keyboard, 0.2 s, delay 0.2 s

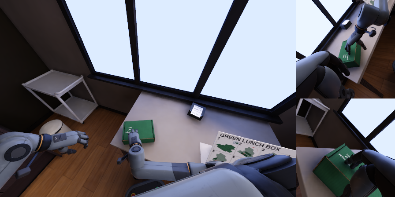R -100 686 258, -2 98 19, -26 -19 95, 94, tips 17 -5 124, 29 105 124, 6 105 124, -17 99 121. L -338 518 162, -1 100 0, -79 -1 -61, 31, tips 16 -23 123, 26 -70 124, 6 -71 125, -15 -71 121. Base. Head -14 46. Camera 1547, 0 72 70, 100 0 0

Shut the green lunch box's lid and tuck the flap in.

R> d2 r8 x9 thumb 0 2 0 index 1 -2 0 ring 0 -3 0
